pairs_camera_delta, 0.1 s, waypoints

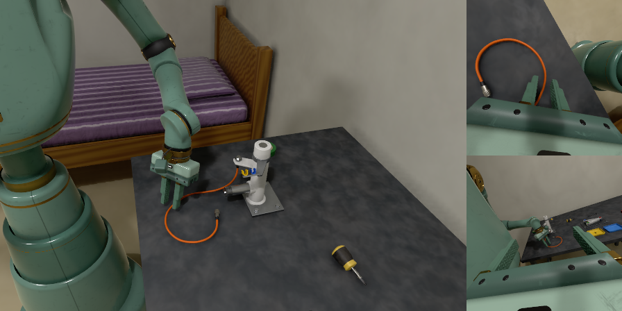R -490 -18 440, 93 -12 34, 33 68 -66, 110. L -158 115 797, -18 91 38, -88 -32 35, 25. Camera 624, 5 -78 -62

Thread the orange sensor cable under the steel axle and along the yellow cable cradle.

R: position x=+0 y=+0 z=+0 | L: position x=+0 y=+3 z=+3 rotation rx=-0.7 ry=-0.3 rz=-0.1
